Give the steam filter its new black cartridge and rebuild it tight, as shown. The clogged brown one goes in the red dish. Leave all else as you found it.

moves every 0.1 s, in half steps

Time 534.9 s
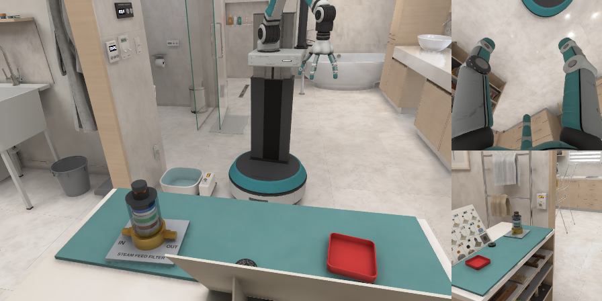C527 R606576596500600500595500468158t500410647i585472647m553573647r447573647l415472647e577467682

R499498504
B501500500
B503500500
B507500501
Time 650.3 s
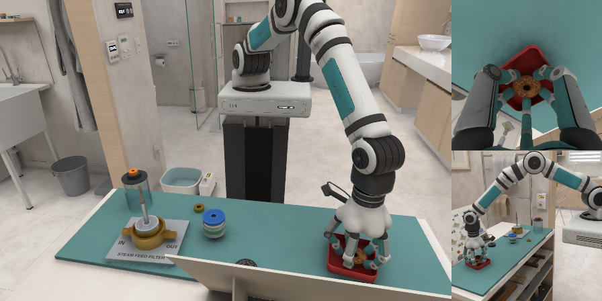C527 R567625366500600500593500464048t500468646i530490646m519526646r481525646l470490646e543499442

hold
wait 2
Rt500502499i498500499m498498499r501498499l502500499
R497498503500498500500t500501500i499500500m499500500r500499500l501500500
Rt500499500i501500500m500501500r500501500l499500500
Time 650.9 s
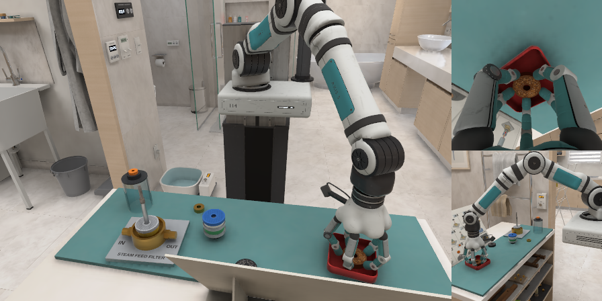C527 R567626366500600500594500465049t500467646i531490646m519527647r481525646l470490646e543499442

R499496502500498500500i501500500m501501500r500501500
R499496502500498500500t500499500i501500500r499501500l499500500
R499494502500498500500t500499500i501500500m501501500r499501500l499499500
R499476504
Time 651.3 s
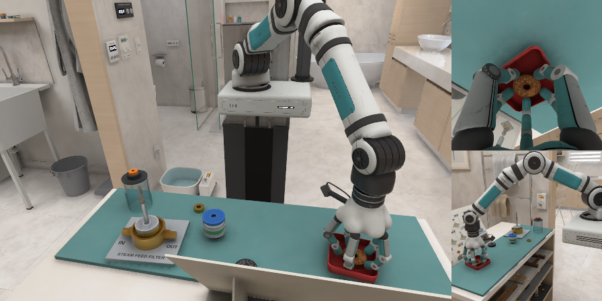C527 R567625366500600500594500466052t500466646i532489646m520528647r480527646l468489646e543499442

R495458502i501500500m501501500r499502500
R478454501t500499500i502499500m501501500l498500500
R456460499r499502500
R432470495
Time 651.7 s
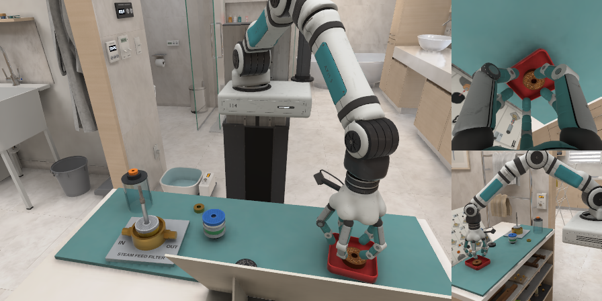C527 R561616365500600500594500466055t500465646i533489646m521529647r479528646l467489646e540494445

R415482495t500499500l499500501
R406490494
R405494494500502500500
R404496496
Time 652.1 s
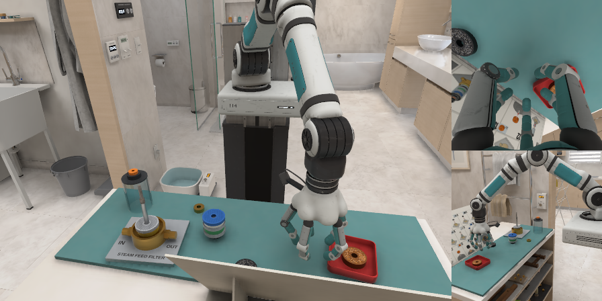C527 R540614363500600500594500465056t500464646i534489646m521529647r479529646l466489647e530491445

R404498496
R405500494
R406502494499502502500
R408504495
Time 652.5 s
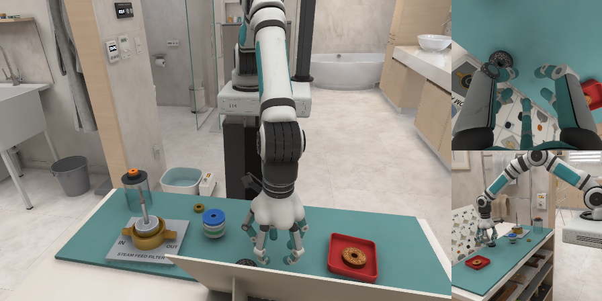C527 R519615361500600500594500465056t500464646i534489646m521529647r479529646l466489647e520491444

R413504494
R431502497
R453502500
R476500502
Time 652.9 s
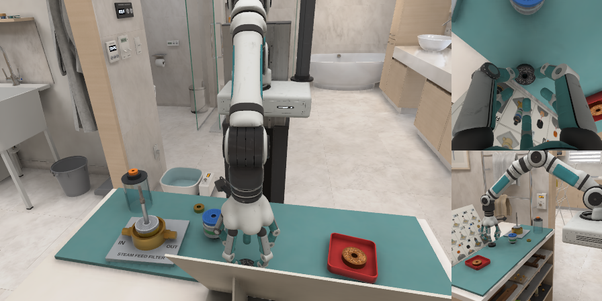C527 R506616360500600500593500465056t500464646i534489646m521529647r479529646l466489647e513493443

hold
hold
hold
R499512502t500496500i504499500m503503500r498503500l496499500
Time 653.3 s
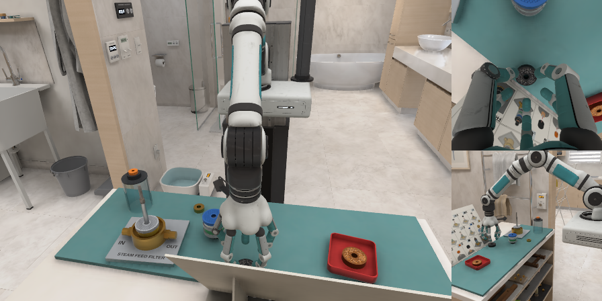C527 R505616360500600500593500464056t500464646i534489646m521529647r479529646l466489647e513493443

R498528499t500494500i506499500m504505500r497505500l495498500
R498538499
R498540499t500498500
R499530502
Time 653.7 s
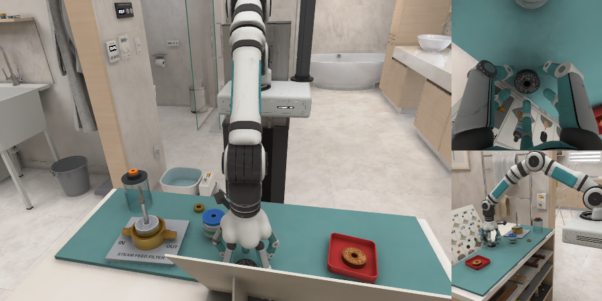C527 R505625360500600500593500464067t500458646i539488646m525533647r476534646l461487647e512498440

R499520504
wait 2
R499498502
hold
Rt500501500i499500500m499498500r501499500l502501500
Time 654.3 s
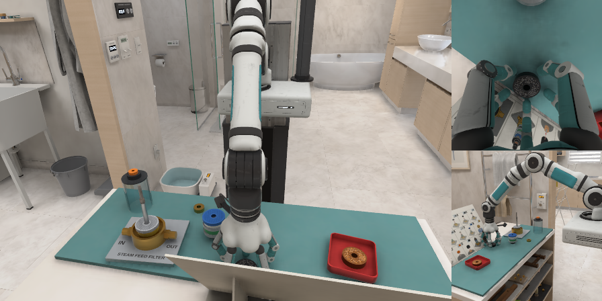C527 R505627360500600500593500464067t500458646i540488646m525534647r476534647l461487647e512500439

Rt500505500i496501500m496496500r503496500l506502500
Rt500508500i492502500m495493500r505493500l509503500
Rt500510500i490503500m493491500r506491500l506502500
Rt500504500i494502500m497495500r503496500l506502500
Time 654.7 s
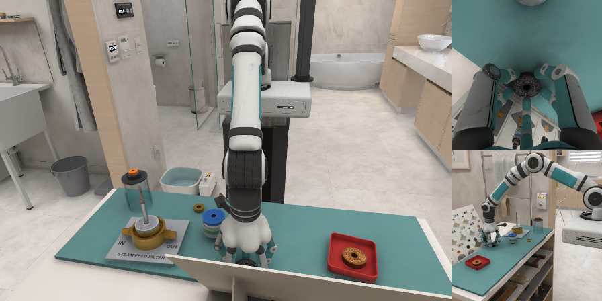C527 R505627360500600500593500464049t500467646i532490646m519526647r481527647l468490647e512500439

Rt500504500i496501500m497496500r503496500l504502500
Rt500501499m498497498r501498499l503501498
Rt500505498i494502497m495493496r504494497l507502496
R499496502t500505498i492503497m494492496r505494497l508503496
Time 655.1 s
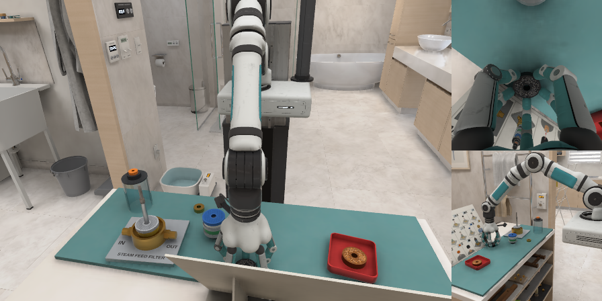C527 R505627360500600500593500464046t500468646i531490646m518525646r482525646l470490646e512500439

R499480502m495493497
R495460502r504495498
R481440510
R466424518
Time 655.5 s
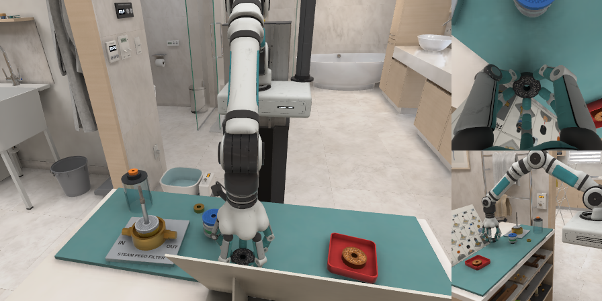C527 R503617361500600500593500464046t500468646i530490646m518525646r482525646l470490646e512495442

R451418523
R442420526
R436424530
R432428531
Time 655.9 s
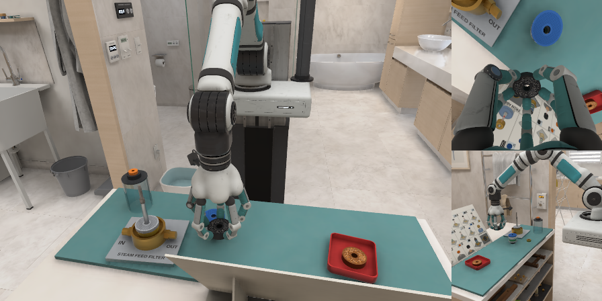C527 R490600366500600499593500464046t500468646i530490646m518525646r482525646l470490646e507484451

R429432532
R427436533
R423440536
R421446538
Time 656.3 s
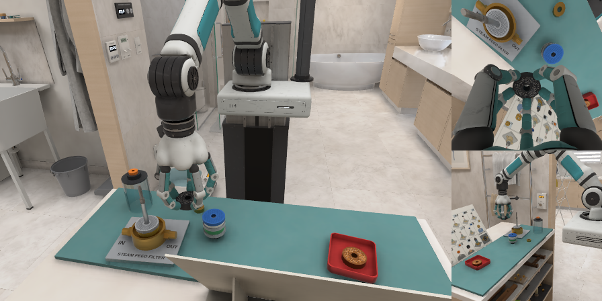C527 R473586373500600499593500465046t500468646i530490646m518525646r482525646l470490646e502477459

R416452538m496493498r503495498l508502498
R414460539
R412472539
R416486538
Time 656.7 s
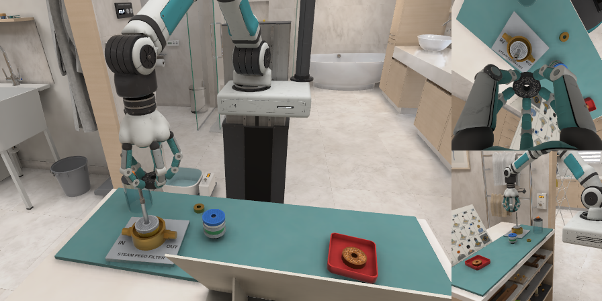C527 R454579382500600499593500464046t500468646i530490646m518525647r482525646l470490647e495474465

R434500532
R454506522
R476504513
hold
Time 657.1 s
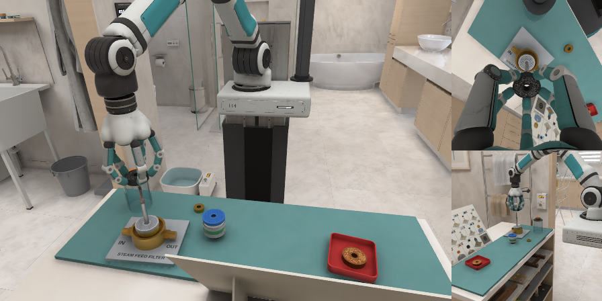C527 R445580385500600500593500465046t500468646i530490646m518525647r482525646l470490647e491475466

hold
hold
R499512502
R499524502
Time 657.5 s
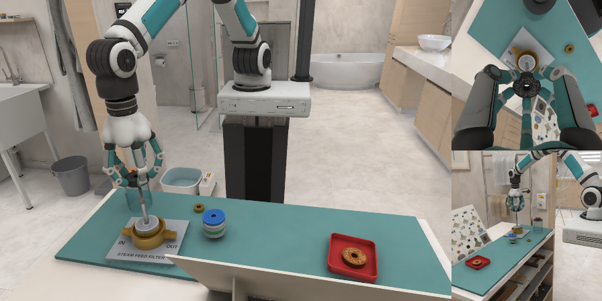C527 R445582385500600500593500464046t500468646i530490646m518525647r482525646l470490647e491475466

R501526503
R501524503
R501534503
R499546502
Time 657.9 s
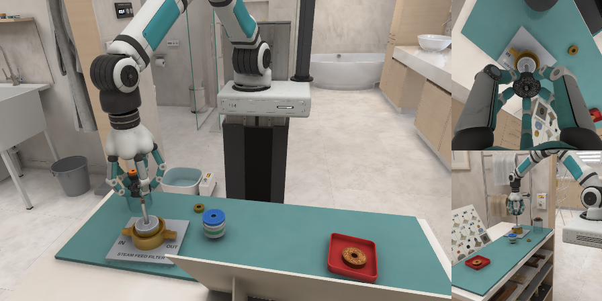C527 R446589385500600500593500464046t500468646i530490646m518525647r482525646l470490647e490477464

R499550502
R501552503
R501552503
R499552502
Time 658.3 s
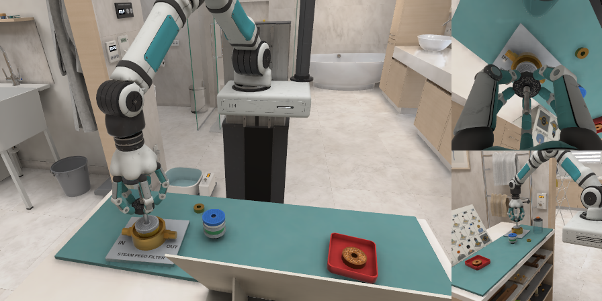C527 R446602385500600500593500464046t500468646i530490646m518525647r482525646l470490647e488482460

R499550502
R499546502
R501534503
R501518503
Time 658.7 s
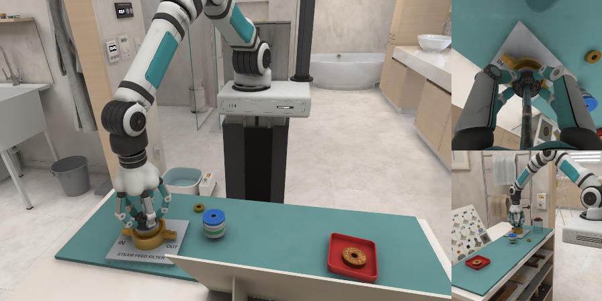C527 R446611385500600500593500464046t500468646i530490646m518525647r482525646l470490647e486486457

R501508503
hold
hold
R499500502501502498500t500503499i496501498m498496498r502498499l504501498
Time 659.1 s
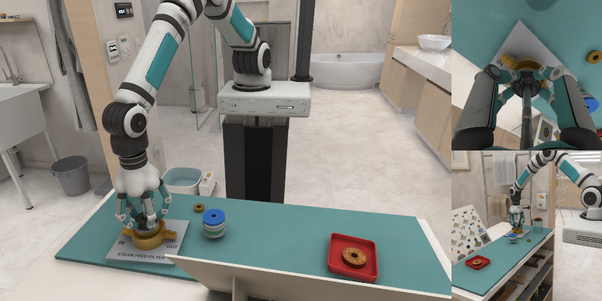C527 R446611385500600500593500464046t500468646i530490646m518525647r482525646l470490647e485486456

Rt500500499i499500500m500499500r500499500l501500500
R499500502500502500500t500499500i501500500m500501500r500501500l499500500
Rt500499500i501500500m500501500r499501500
R501500503500502500500t500499500i501500500m501501500l499500500
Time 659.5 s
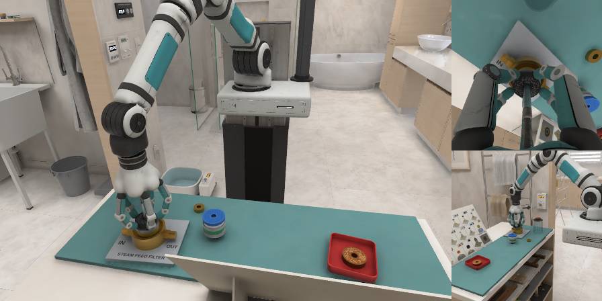C527 R446611385500600500593500463049t500467646i532489646m519527647r481526646l469489647e485487456

R501498503t500499500i501500500m501501500r499501500l499500500
R499486502500502500500t500495500i504499500m503504500r497504500l495498500
R499470502t500492500i508498500m505507500r495507500l492497500
R501450503t500490500i510497500m506509499r494509500l490497499
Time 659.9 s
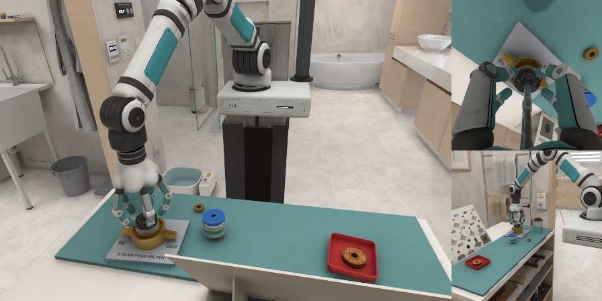C527 R445607385500600500592500462062t500460646i537488647m523531647r477531646l463487647e486485457

R501432504
R499424502m503504500r497504500l496499500
R499422502
R501424503
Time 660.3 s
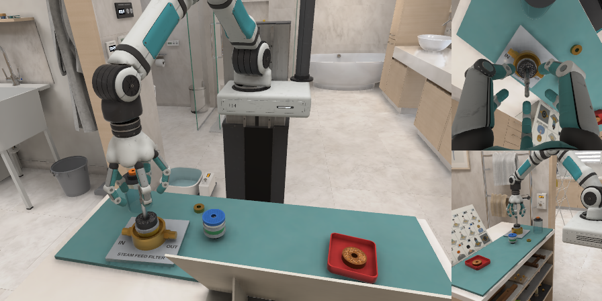C527 R445590385500600500592500462074t500455646i543486647m526537647r474536646l457486647e489478463

R503426503
R518442504
R537464505
R561494507
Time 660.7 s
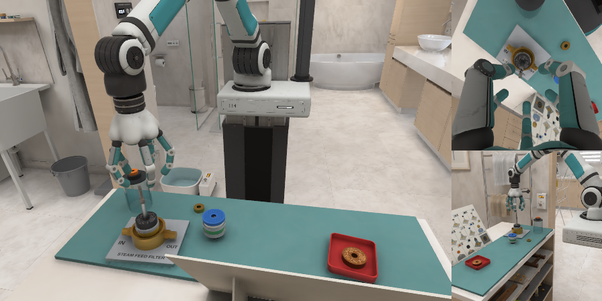C527 R451580386500600500592500462074t500455646i543486647m526537647r474536646l457486647e493473467

R581520510500498500500
R587540512
R583550512
R576558512
